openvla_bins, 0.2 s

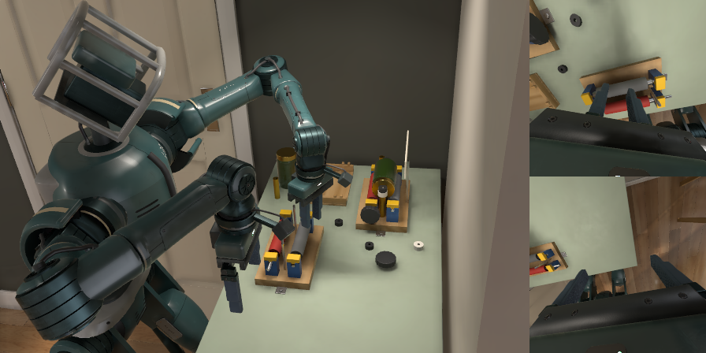R -33 179 1014, 9 85 53, -23 53 -81, 110. L 110 98 1392, 6 83 55, -66 45 -61, 32. Base. Camera 957, -9 -84 -53

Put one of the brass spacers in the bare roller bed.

128 128 128 128 128 128 255 146 108 151 134 168 155 73 128 128 128
